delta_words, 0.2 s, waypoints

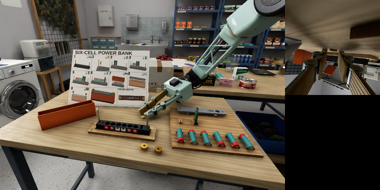R 21 338 590, -79 34 -52, 55 0 -84, 31. Base. Camera 363, 0 40 92, 100 -1 0

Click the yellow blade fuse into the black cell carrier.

R right 0 tipaway 0 close 31 B500500500
